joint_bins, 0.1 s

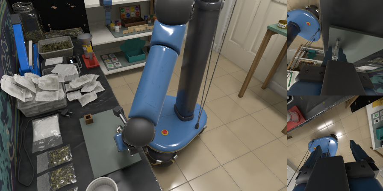R joints 23 -13 120 1 -102 -17, 347 -322 163, 9 -1 -100, -9 -100 0, 94. L joints 54 41 12 21 -76 37, 396 510 30, 8 -49 -87, 99 17 0, 22. Torso joints 776. Base. Camera 444 900 595, -20 -72 -66, -97 26 1

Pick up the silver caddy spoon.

128 128 128 128 128 128 255 128 128 128 128 128 128 0 128 128 128 128
